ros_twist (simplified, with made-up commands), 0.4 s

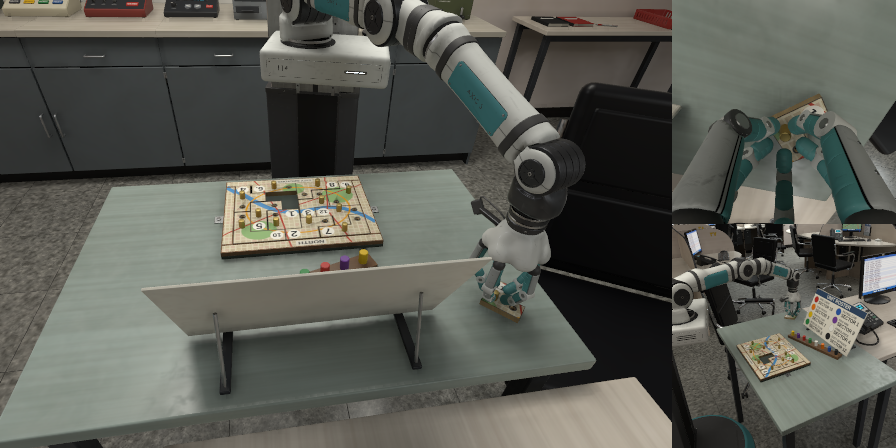R 675 419 40, -1 0 -100, 42 91 0, 26, tips 0 -21 146, 20 -6 147, 13 17 147, -12 17 147, -19 -6 147. Base. Camera 1196 141 568, -79 -3 -62, -7 100 4

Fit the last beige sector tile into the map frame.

twist: {linear: {x: -0.002, y: 0.000, z: -0.023}, angular: {x: 0.00, y: 0.00, z: 0.00}}
gripper: {position: 0.012}
thumb: {thumb_x: 0.000, thumb_y: 0.013, thumb_z: 0.000}
index: {index_x: -0.015, index_y: 0.003, index_z: -0.001}
middle: {middle_x: -0.007, middle_y: -0.010, middle_z: 0.001}
ring: {ring_x: 0.006, ring_y: -0.011, ring_z: 0.001}
little: {little_x: 0.016, little_y: 0.005, little_z: 0.000}
cmd_vel: {linear: {x: 0.000, y: 0.000}, angular: {z: 0.000}}
